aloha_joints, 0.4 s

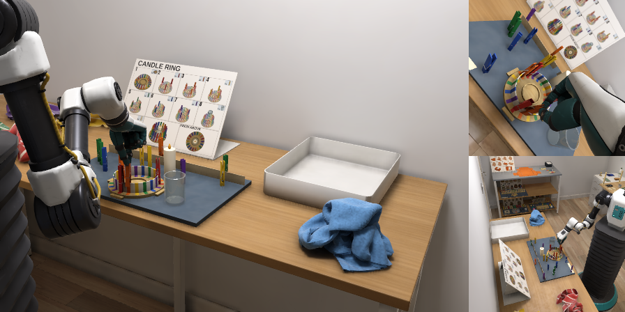R joints -9 15 130 -1 -86 16, 369 -315 118, -2 -12 -99, 98 -20 0, 0, tips 16 41 123, 16 55 124, 7 45 62, -10 43 56, -22 41 51. Torso joints 461. Base. Camera -816 -521 586, 93 -5 -36, -4 -100 3
[-0.152, 0.268, 2.260, -0.025, -1.504, 0.276, 0.00, 0.016, 0.041, 0.123, 0.016, 0.055, 0.124, 0.007, 0.045, 0.062, -0.010, 0.043, 0.056, -0.022, 0.041, 0.051, 0.461, 0.000, 0.000, 0.000]

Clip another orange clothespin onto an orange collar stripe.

[-0.179, 0.248, 2.212, -0.045, -1.429, 0.272, 0.00, 0.018, 0.051, 0.119, 0.018, 0.043, 0.119, 0.007, 0.045, 0.062, -0.010, 0.043, 0.056, -0.021, 0.041, 0.051, 0.461, 0.000, 0.000, 0.000]
